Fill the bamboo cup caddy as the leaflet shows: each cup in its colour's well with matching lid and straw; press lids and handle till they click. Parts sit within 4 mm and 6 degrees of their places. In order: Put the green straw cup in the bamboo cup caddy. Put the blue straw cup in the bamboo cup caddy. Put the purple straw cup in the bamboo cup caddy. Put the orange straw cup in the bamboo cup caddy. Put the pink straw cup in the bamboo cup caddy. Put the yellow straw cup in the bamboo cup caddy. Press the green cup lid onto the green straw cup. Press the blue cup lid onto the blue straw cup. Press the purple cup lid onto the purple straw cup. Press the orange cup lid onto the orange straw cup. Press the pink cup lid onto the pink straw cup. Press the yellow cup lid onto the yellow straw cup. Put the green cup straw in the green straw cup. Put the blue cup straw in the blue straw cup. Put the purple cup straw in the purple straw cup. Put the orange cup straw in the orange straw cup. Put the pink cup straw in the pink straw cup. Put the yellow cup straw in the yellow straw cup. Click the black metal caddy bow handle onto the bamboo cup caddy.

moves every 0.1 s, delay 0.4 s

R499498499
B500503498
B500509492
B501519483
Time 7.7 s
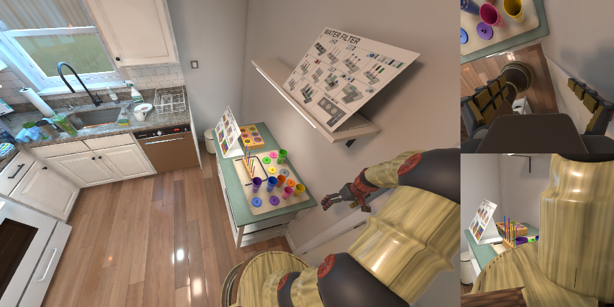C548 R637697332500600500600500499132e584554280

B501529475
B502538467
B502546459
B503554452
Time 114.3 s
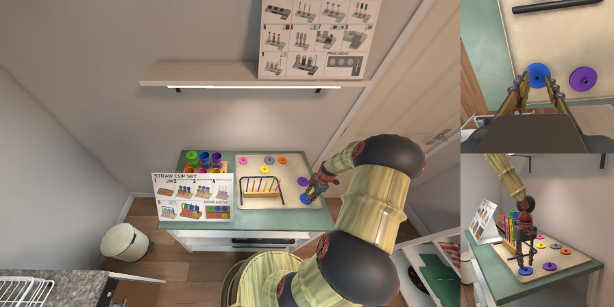C548 R617718358500600500505500600037e583567302

R499499499500500500463
hold
hold
hold
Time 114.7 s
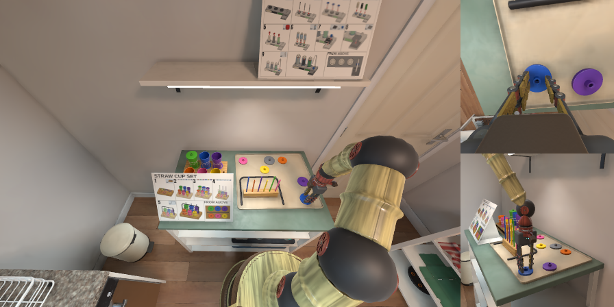C548 R617722358500600500505500600037e584569304

hold
hold
hold
hold
hold
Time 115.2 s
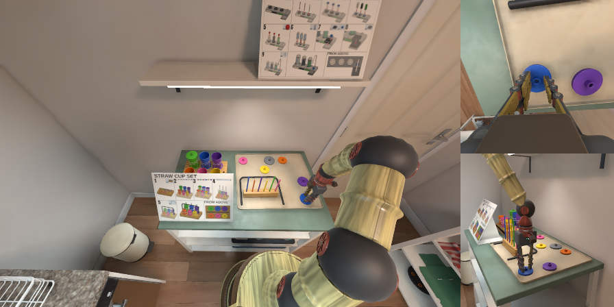C548 R617722358500600500505500600027e584569304

hold
hold
hold
R499483499
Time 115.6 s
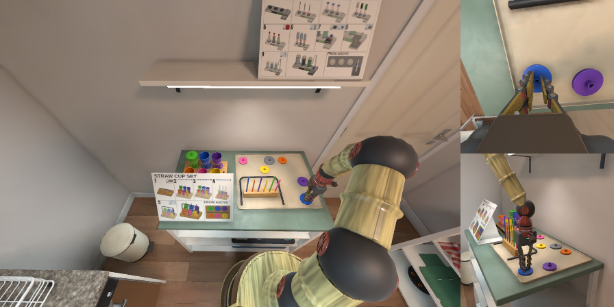C548 R617722358500600500505500600016e584569304

R498468500
R494452507
R487450512
R479452522
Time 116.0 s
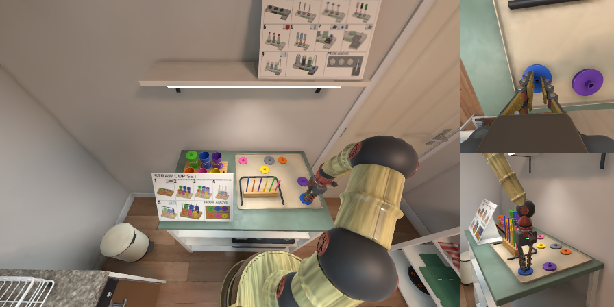C548 R616721357500600500505500600016e583568303

R470460528
R464467533
R460472534
R456476532
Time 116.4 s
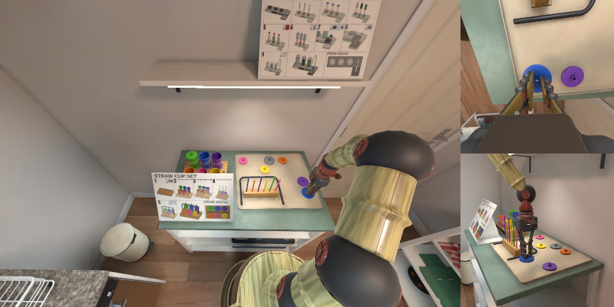C548 R614705361500600501505499600016e578561298

R453479529
R451481527
R449483525
R447484521
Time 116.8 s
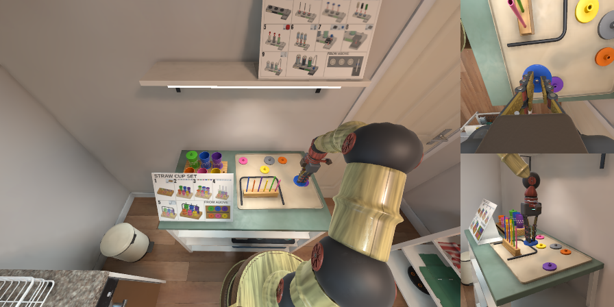C548 R600692374500600500505500600016e570556298

R446484518
R445485514
R445486512
R444487509
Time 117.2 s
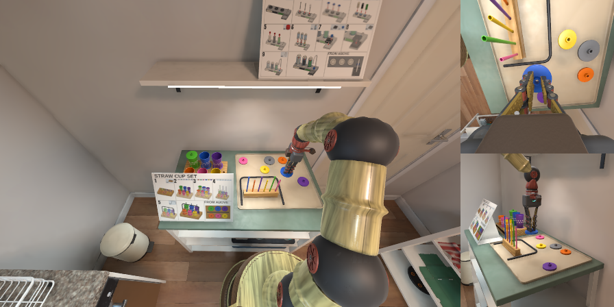C548 R580686385500600500505500600016e561555301

R444488506
R443489503
R443489501
R443490500
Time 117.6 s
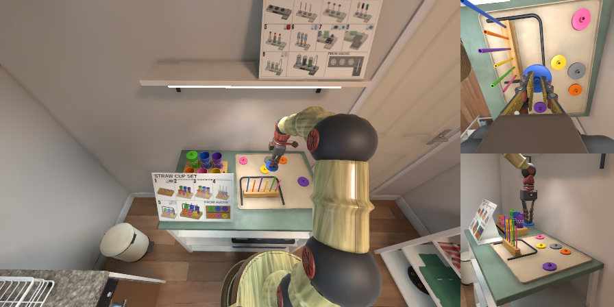C548 R558680391501600500505500600016e552554302

R444491499
R444493498
R443494497
R443496497500500500500
